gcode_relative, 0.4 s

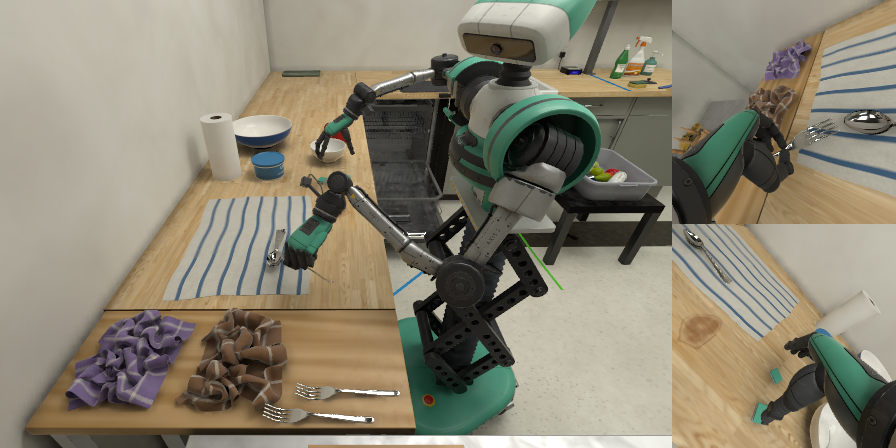R 422 -322 1041, -1 0 -100, 96 27 -1, 96, tips 15 -12 123, 21 106 124, 4 106 125, -13 107 122, -28 104 102. L 495 214 983, 4 4 -100, -71 -70 -5, 0, tips 18 -37 106, 19 -53 107, 6 -45 65, -10 -43 57, -22 -41 52. Base. Camera 398 856 1557, 2 -82 -57, -100 -2 -1

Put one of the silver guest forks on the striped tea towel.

T2 G91 G1 X25.7 Y-62.5 Z0.4 A0.2 B0.2 C-9.9 S0.0
